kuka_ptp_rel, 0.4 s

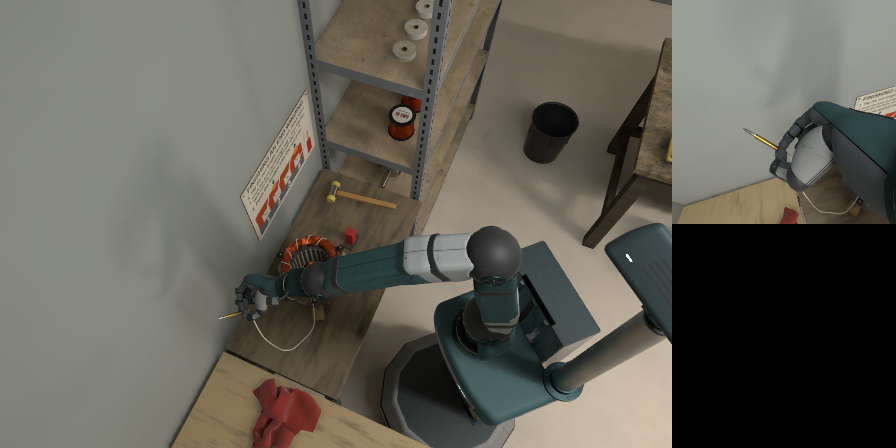R joints 26 4 121 3 70, 582 -210 1378, 71 29 -65, 26 -96 -14, 0, tips 18 35 106, 19 50 108, 7 44 64. Torso joints 867. Base. Camera 443 246 2517, -11 -46 -88, -94 35 -6

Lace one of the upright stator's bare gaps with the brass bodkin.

PTP_REL {A1 2.46, A2 -2.69, A3 -11.94, A4 10.87, A5 14.42}
GRIP(0.1)
SET_middle({middle_x 0.0, middle_y 0.0, middle_z -1.1})
